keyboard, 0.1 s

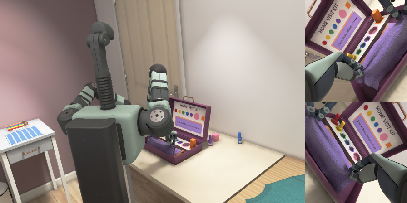R 28 710 1370, 0 100 -1, 67 0 74, 2, tips 11 28 105, 21 41 105, 5 44 106, -9 36 47. L -83 709 1520, 1 100 0, -88 0 -47, 0, tips 14 -29 105, 21 -42 105, 5 -39 105, -9 -36 47. Base. Camera 798, -3 30 95, 99 11 0

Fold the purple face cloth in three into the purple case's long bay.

R> d9 f6 w6 x2 L> d8 f6 w7
